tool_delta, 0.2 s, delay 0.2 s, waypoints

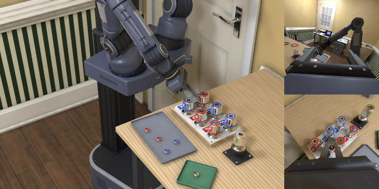R 174 1035 1401, 64 77 -8, -13 0 -99, 19. L 222 755 1709, -61 7 -79, -79 -13 60, 110. Camera 1145, -1 59 81, 100 2 0

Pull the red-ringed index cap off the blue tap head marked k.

R518535521501501499481 L500500500
